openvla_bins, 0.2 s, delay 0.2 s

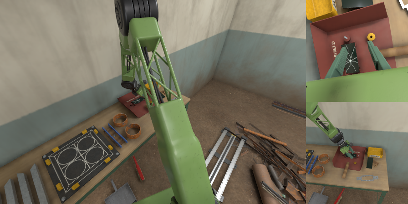R -77 -46 1060, 37 41 84, 72 45 -53, 58. Base. Camera 1523, 0 -77 -64

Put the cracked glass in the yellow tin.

118 129 129 125 128 131 142 128 128 128
